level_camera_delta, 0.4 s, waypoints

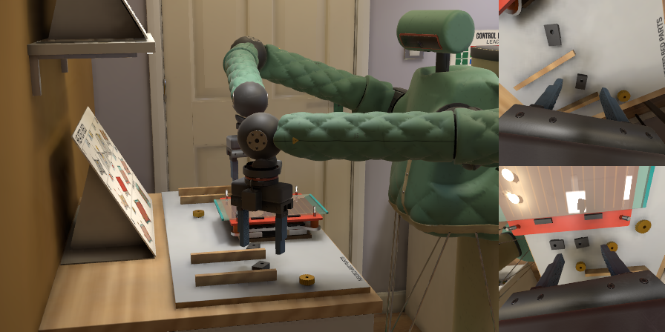R -1 419 1574, 0 100 1, -95 0 -30, 69. L 19 435 1187, 0 100 0, 83 0 -55, 70. Base. Camera 501, 0 23 97, 100 1 0

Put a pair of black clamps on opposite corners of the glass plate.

R500500499499500499477 L500499501500500500466
